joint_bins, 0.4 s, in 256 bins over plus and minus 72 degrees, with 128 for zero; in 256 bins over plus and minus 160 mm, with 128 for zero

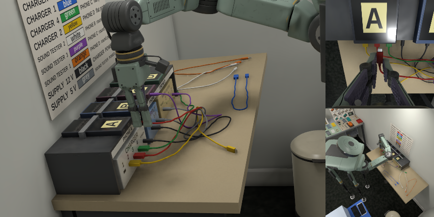R joints -25 108 -85 95 108 -94 76, 366 498 934, 0 0 -100, 71 -71 1, 11. Torso joints 619. Base. Camera -564 892 1360, 83 -40 -38, -49 -86 -17

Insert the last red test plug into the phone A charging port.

128 128 128 128 128 128 127 0 128 128 128 128
